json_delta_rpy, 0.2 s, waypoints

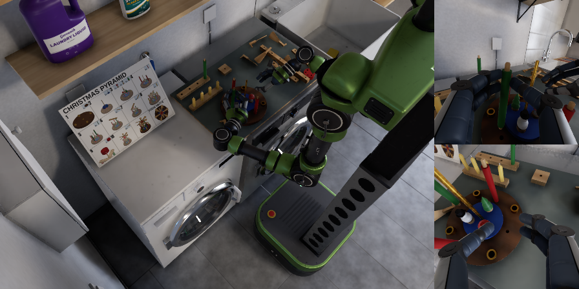R 505 -20 973, 61 35 -71, 49 -87 0, 39, tips 0 -28 145, 12 27 147, -12 27 147. L 514 137 1023, 78 -63 0, -63 -78 0, 9, tips 0 12 145, 12 -14 147, -12 -14 146. Base. Camera -115 857 2198, 36 -36 -86, -69 -72 1

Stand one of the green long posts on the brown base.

{"right": {"position": {"x": 0.0, "y": 0.2, "z": -0.1}, "thumb": {"thumb_x": 0.0, "thumb_y": -0.1, "thumb_z": 0.0}, "index": {"index_x": 0.0, "index_y": 0.3, "index_z": 0.1}, "middle": {"middle_x": 0.0, "middle_y": 0.3, "middle_z": 0.1}}, "left": {"position": {"x": -4.7, "y": -0.1, "z": -16.7}, "rotation": {"roll": 0.1, "pitch": 0.2, "yaw": -1.1}, "grip": 0.00, "thumb": {"thumb_x": 0.0, "thumb_y": -13.9, "thumb_z": -6.3}, "index": {"index_x": 0.0, "index_y": 12.7, "index_z": -4.8}, "middle": {"middle_x": 0.0, "middle_y": 11.7, "middle_z": -4.7}}, "base": {"forward": -0.2, "left": 0.2, "turn_left": 0.0}}
